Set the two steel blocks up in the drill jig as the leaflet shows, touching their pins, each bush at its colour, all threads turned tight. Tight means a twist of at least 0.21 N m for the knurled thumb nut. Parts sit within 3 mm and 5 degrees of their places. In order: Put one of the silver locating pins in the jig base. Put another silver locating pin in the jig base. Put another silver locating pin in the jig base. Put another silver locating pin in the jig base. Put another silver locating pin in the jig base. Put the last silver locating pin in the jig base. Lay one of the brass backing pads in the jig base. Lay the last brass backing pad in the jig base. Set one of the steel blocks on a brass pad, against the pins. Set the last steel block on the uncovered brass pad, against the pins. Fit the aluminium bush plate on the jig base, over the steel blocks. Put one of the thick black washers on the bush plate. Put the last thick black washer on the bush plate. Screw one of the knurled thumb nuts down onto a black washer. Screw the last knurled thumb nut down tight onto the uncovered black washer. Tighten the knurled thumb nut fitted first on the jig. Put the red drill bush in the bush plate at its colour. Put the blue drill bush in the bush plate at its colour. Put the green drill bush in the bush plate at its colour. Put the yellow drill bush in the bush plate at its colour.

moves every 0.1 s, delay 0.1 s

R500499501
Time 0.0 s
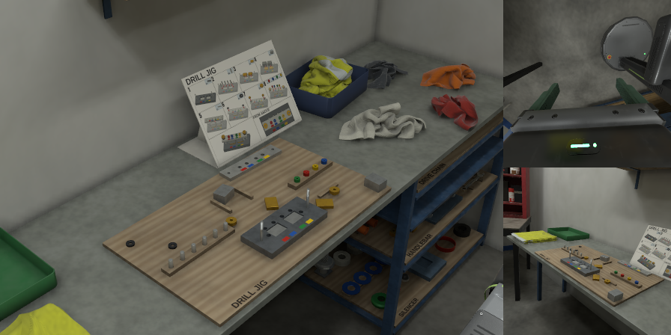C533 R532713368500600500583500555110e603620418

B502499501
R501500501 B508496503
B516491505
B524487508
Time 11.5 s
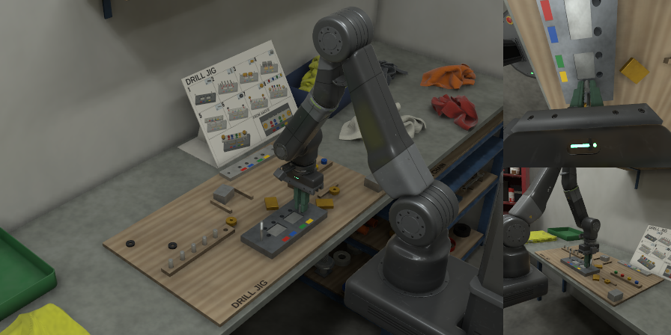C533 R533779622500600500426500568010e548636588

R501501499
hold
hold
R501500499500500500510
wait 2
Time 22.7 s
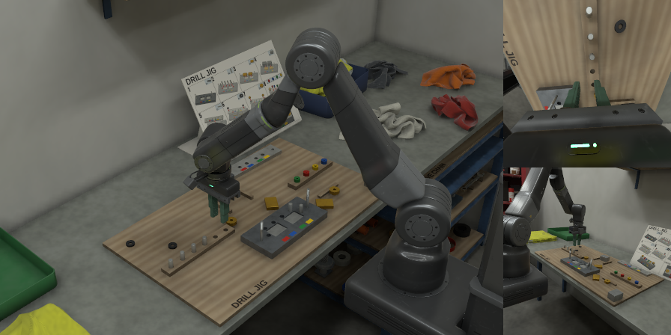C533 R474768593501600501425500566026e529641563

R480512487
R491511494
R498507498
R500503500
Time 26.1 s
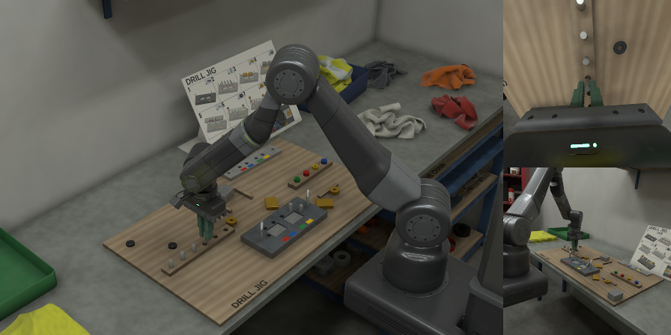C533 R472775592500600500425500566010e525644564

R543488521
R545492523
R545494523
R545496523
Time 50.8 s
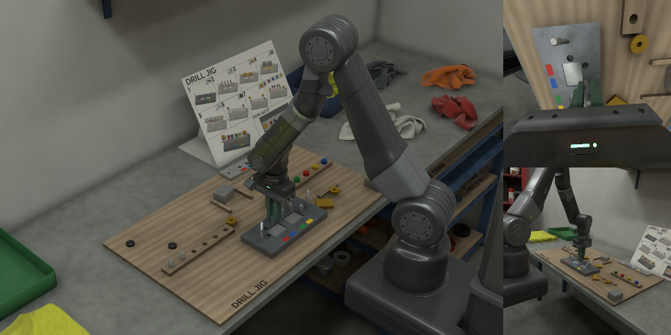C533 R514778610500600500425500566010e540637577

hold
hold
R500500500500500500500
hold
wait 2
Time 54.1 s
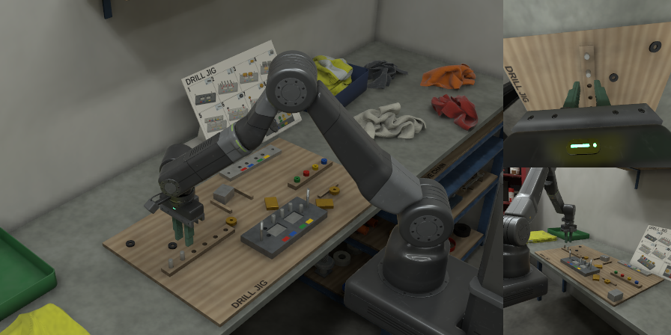C533 R455771575500600500425500566026e519648553

R500505499
R501501500
R501499500500500500500
hold
hold
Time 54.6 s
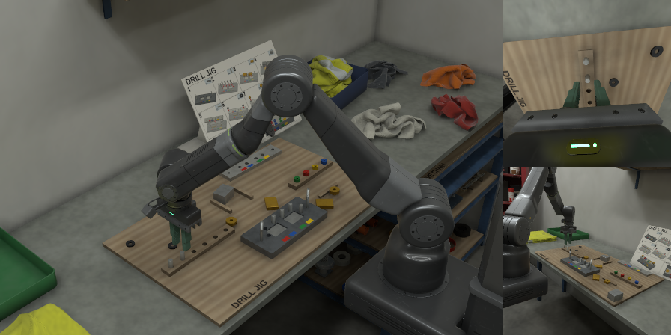C533 R455773575500600500425500566026e518649553

R502507501
R502515501
R502517501
R501515501
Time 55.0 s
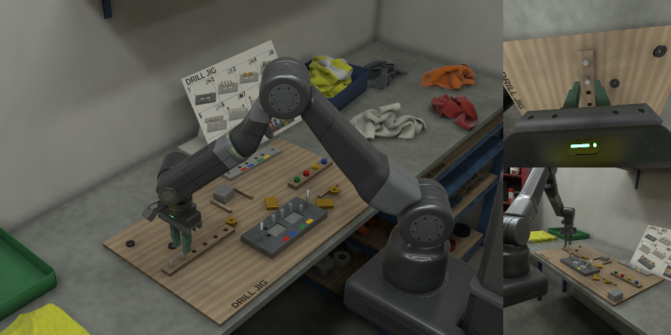C533 R455776575500600500425500566026e516651553

R501512500
R501508500
R501503500
hold
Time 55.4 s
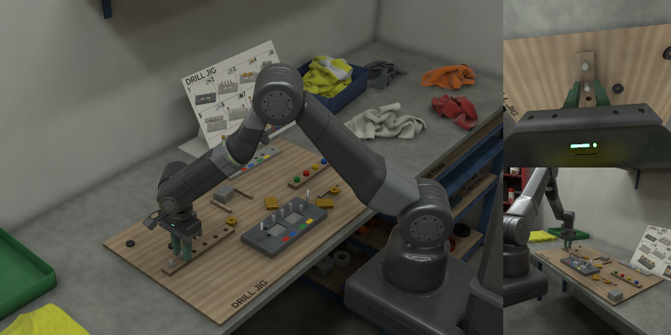C533 R455782575500600500425500566026e513654554

hold
R502499500500500500474
hold
R501499500
hold
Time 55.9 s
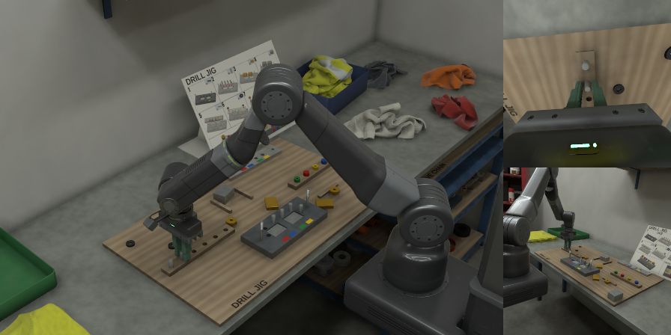C533 R455782575500600500425500566011e513654554

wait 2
R501498500
R501491500
R501482500
R503468501
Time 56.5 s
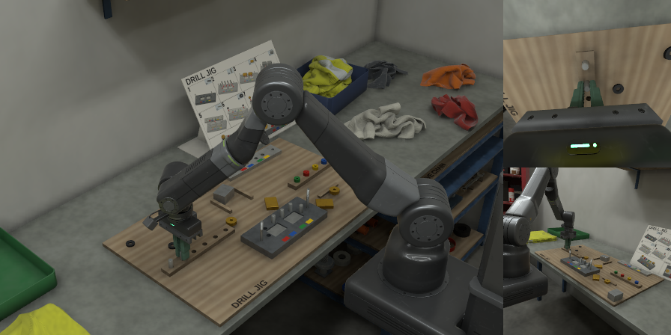C533 R455781575500600500425500566010e514654554

R506457502
R512452504
R519455507
R532470512
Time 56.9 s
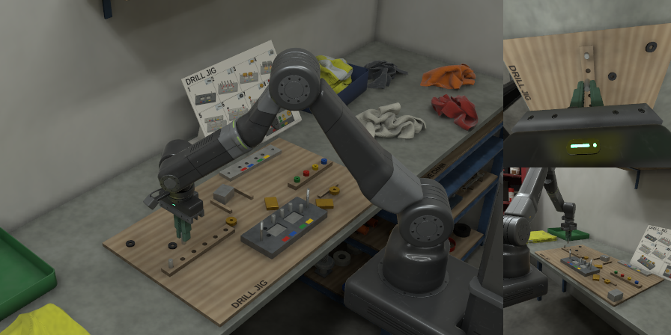C533 R458762576500600500425500566010e527641554

R543485517
R549495519
R550498519
R550499518
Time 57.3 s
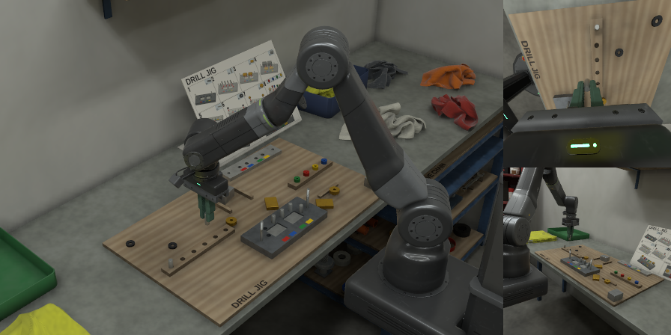C533 R474756582500600500425500566010e537634556

R550499518
R550500519
R548502518
R542515515
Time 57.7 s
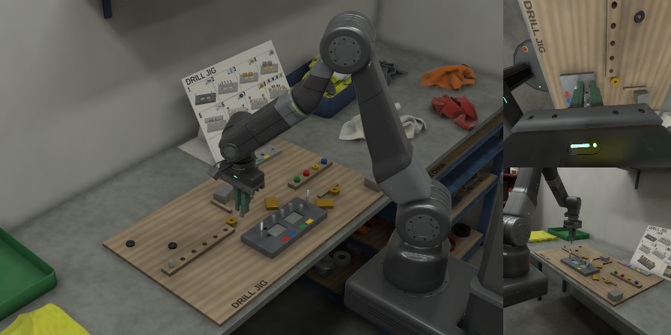C533 R496756591500600500425500566010e549628560

R533530512
R520537508
R509536504
R504527501
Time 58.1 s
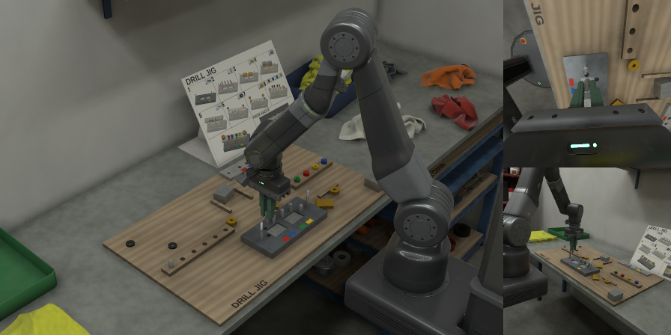C533 R510769596500600500425500566010e544631566

R502516499
R501507499
hold
hold
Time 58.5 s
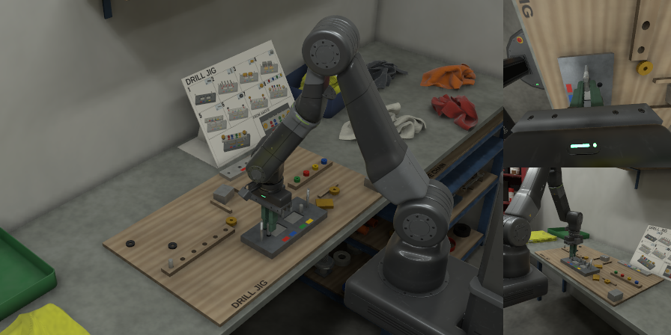C533 R511776596500600500425500566010e540634568

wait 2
R501500500
R501502500
R501504500
R501505500
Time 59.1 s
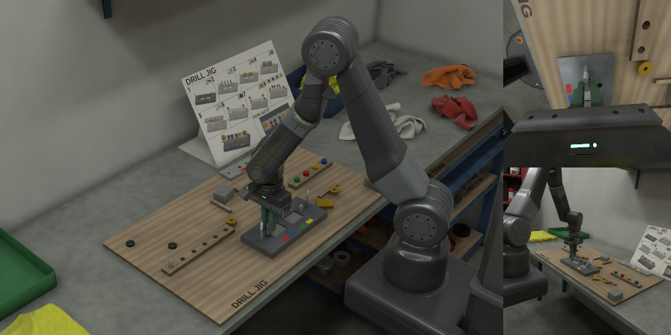C533 R511776596500600500425500566010e540634568

R501505500
R501505500
R501505500
R501503500
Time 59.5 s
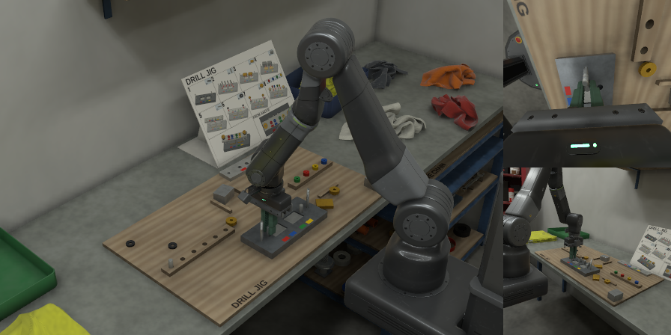C533 R511779596500600500425500566010e537636569

hold
hold
R501500500500500500510
hold
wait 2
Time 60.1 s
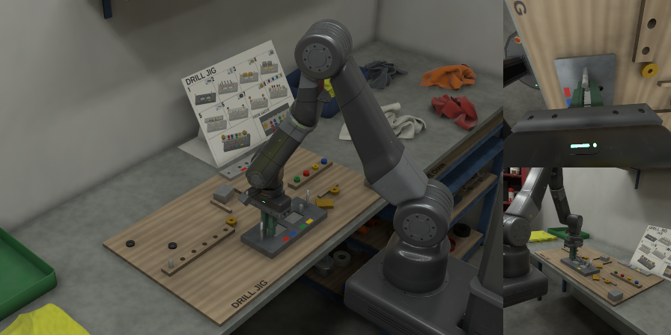C533 R511780596500600500425500566010e537636569

hold
hold
R501497499
R501491499
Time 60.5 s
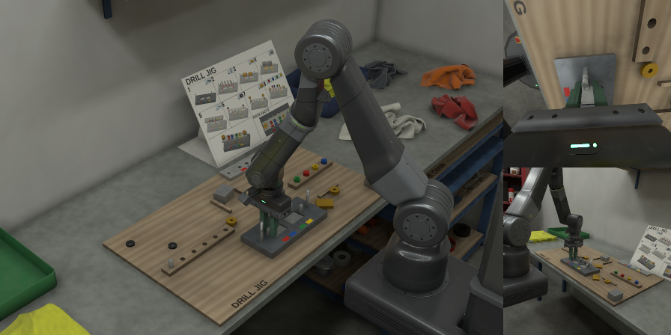C533 R511779596500600500425500566020e537636569

R501482499
R499471499
R493465496500500500506
R480467490
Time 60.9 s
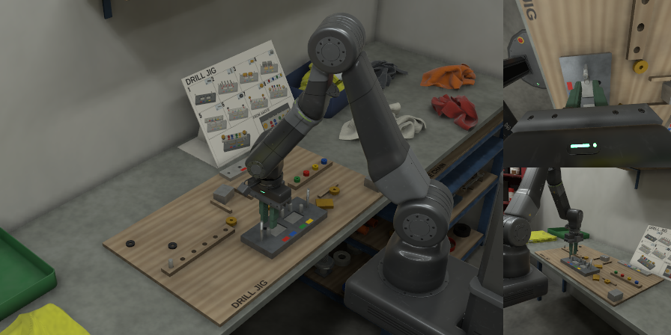C533 R509768596500600500425500566020e546630565

R468475485
R460487481
R456496479
R455500478
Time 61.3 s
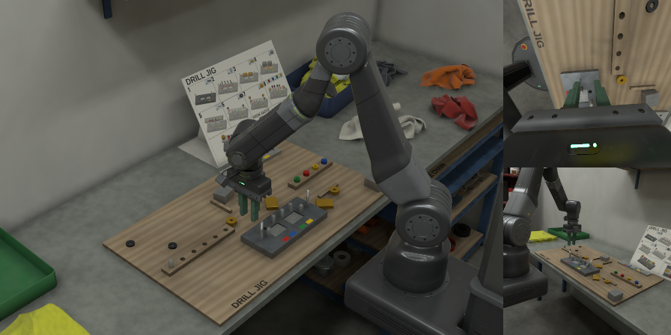C533 R493761588501600500425500566026e543631559

R455500479
R456500479
R456500478
R456499478
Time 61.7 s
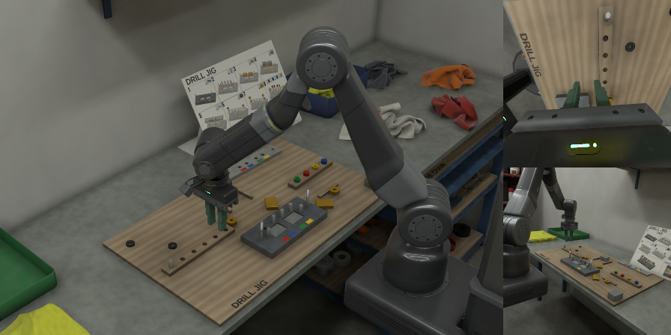C533 R472761578501600500425500566026e532637555

R456500479
R456503479
R460509481
R472519486
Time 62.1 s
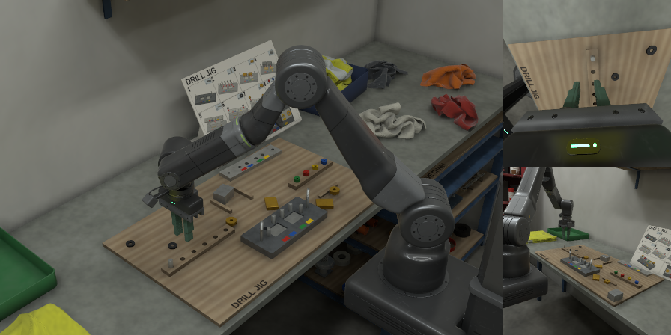C533 R453764569501600500425500566026e521646550

R485525492
R494520497
R499512499
R501505500
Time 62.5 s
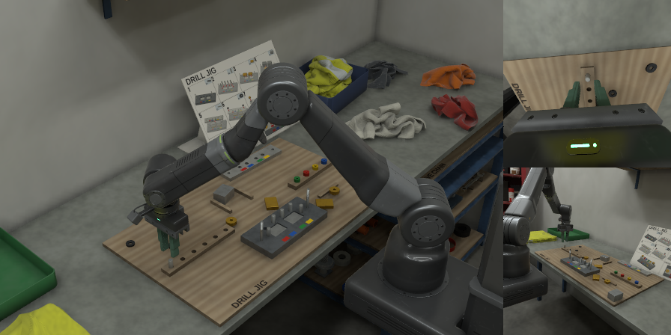C533 R448772567501600500425500566026e515652549

hold
hold
R501506501
R501514501
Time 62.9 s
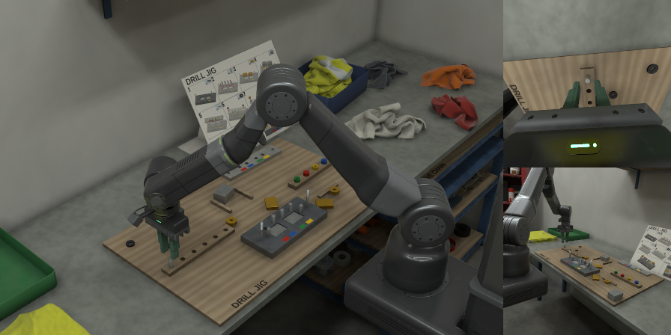C533 R448773567500600500425500566026e515652549

R501517501
R502515501
R502511501
R501507500
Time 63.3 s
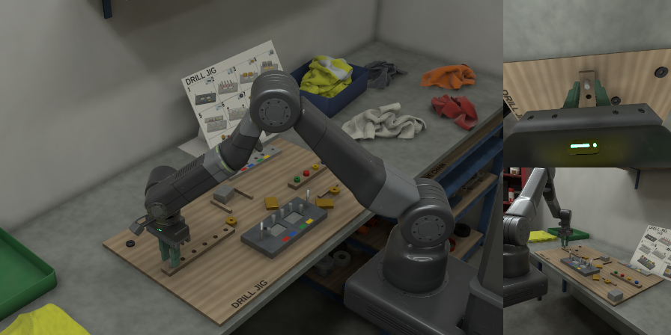C533 R448781568501600500425500566026e511657549

R501503500
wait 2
R502499500500500500474
hold
R501499500
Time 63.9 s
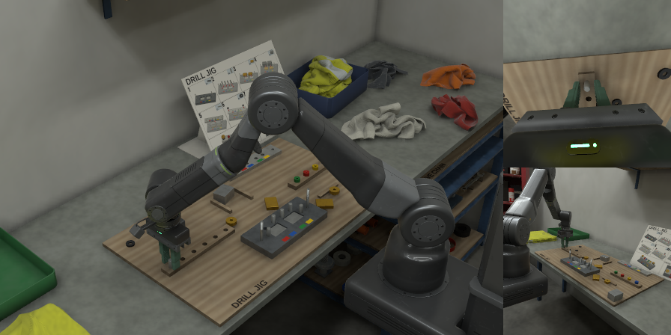C533 R448782568501600500425500566026e511657549

hold
hold
hold
R501495500
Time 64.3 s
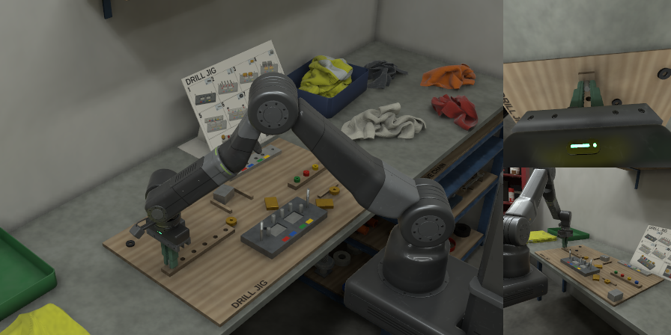C533 R448782568501600500425500566010e511657549

R501488500
R508481504
R520476511
R531477518
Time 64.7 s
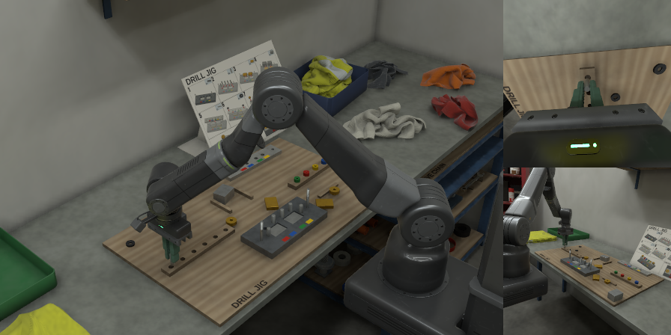C533 R452775570500600500425500566010e516651551

R539483523
R542490525
R543494526500500500500
R544495526
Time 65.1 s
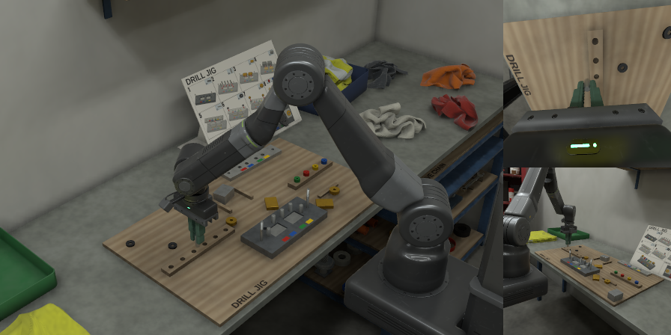C533 R469770580500600500425500566010e526642556

R545495526
R545496526
R544496526
R544498526
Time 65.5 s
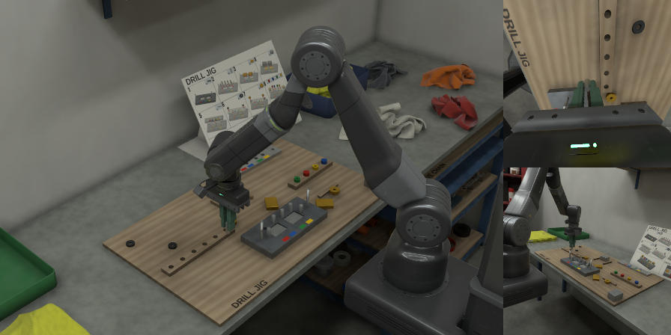C533 R486769590500600500425500566010e534637561

R544500526
R540505523
R533511519
R522514513
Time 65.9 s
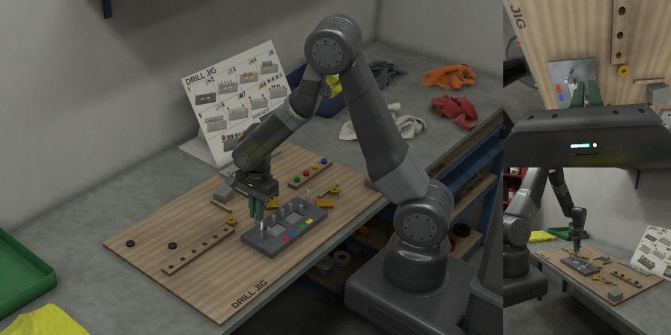C533 R504770601500600500425500566010e541633568

R510513506
R504509501
R502504499
hold
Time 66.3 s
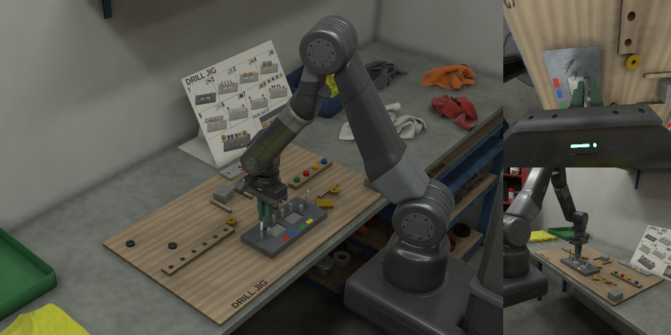C533 R508775603500600500425500566010e540635572

hold
R500499500
hold
R501500500
R501501500
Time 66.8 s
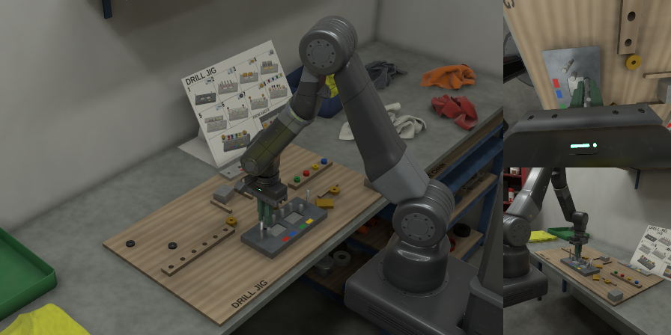C533 R508775603500600500425500566010e539635572

R501503500
R500504500
R501505500
R501505499
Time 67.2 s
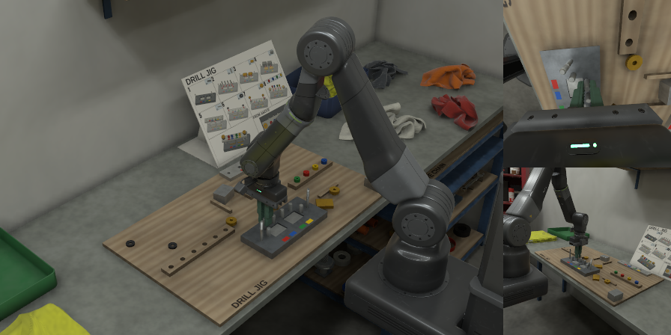C533 R508777604500600500425500566010e538636572

R501506499
R501505500
hold
R501500500
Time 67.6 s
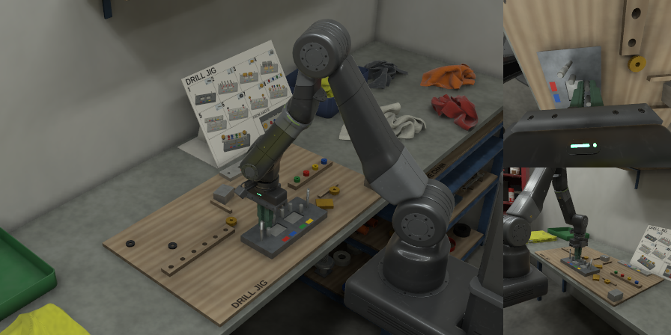C533 R508779604500600500425500566010e536638573

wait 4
R501500499
hold
hold
R501500499500500500510
hold
hold
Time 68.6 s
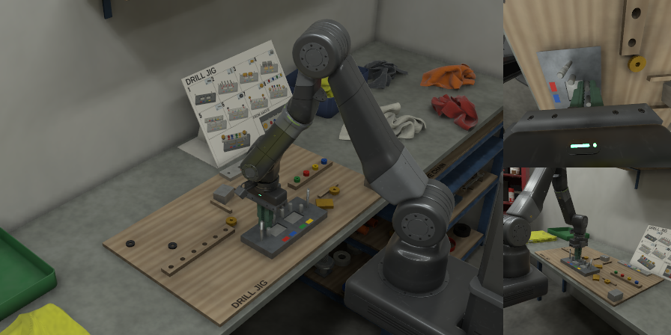C533 R508779604500600500425500566010e536638573

hold
hold
hold
R500497500
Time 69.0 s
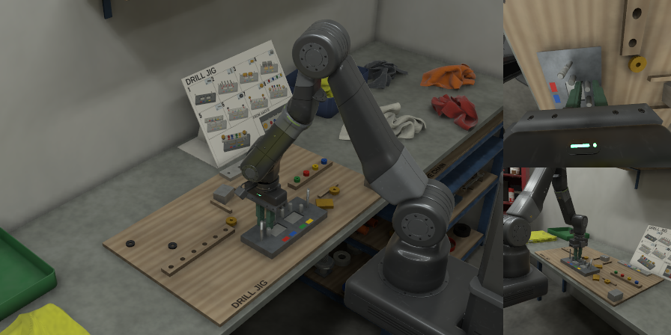C533 R508780603500600500425500566020e536638573

R500490500
R501484503500499500500
R503480512500495500500
R505482525500489500529
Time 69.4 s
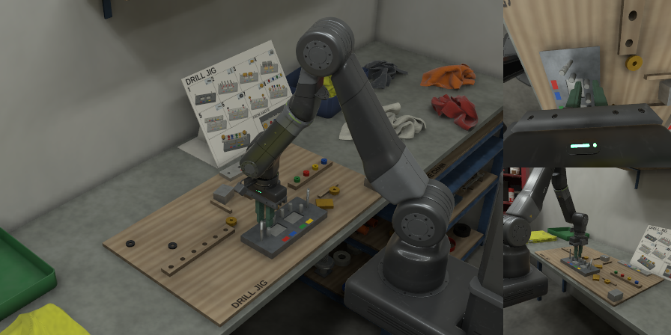C533 R508776604500600500424500565020e539636572

R506490538500480500500
R507498545500473500500
R508503548500471500500
R508507545500471500500
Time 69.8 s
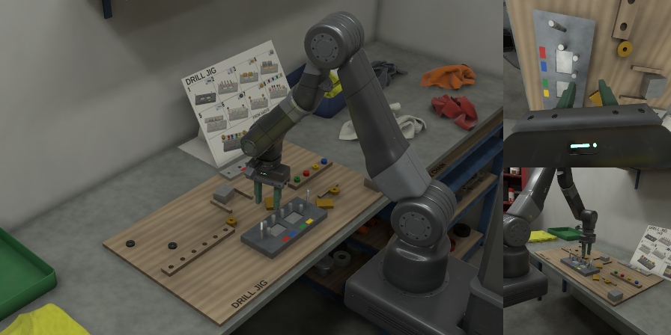C533 R510771619500600500409500542050e543636580

R507512537500471500500
R504514527501473500500
R503512514501478500500
R502509505501485501500
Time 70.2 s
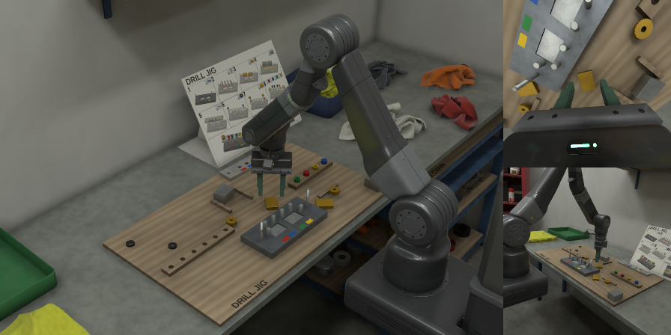C533 R513777636501600500400501496049e541643592

R501504501
R500501499500499500500
R500499499
R500499499500500500500
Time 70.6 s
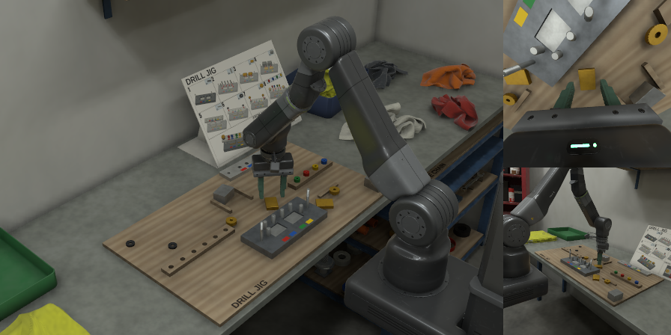C533 R513779637500600500401500487049e541643593

R501502500
R501510500
R501515500
R501513500
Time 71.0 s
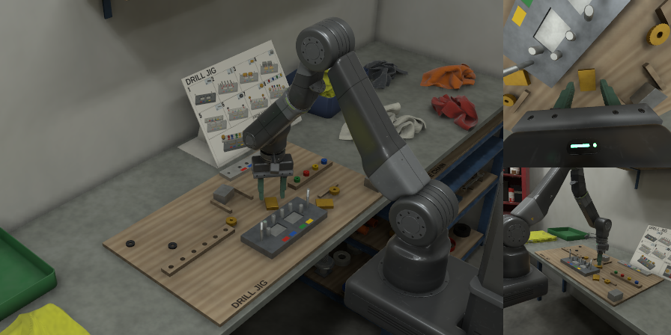C533 R513781637500600500401500487049e540645594

R501509499500500500460
R501504499500500500460
R500501499500500500460
hold
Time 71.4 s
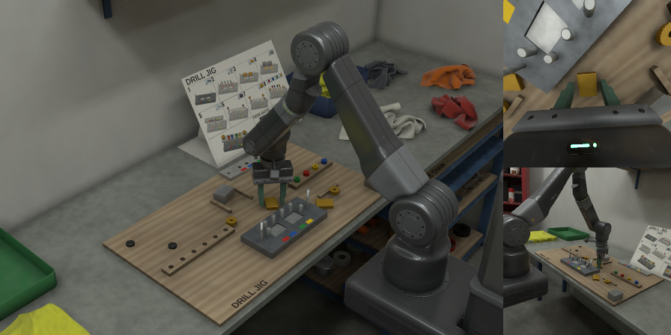C533 R513785637500600500401500487049e537647596

R501499499500500500460
hold
R501496499500502500500
R501489499500505500500
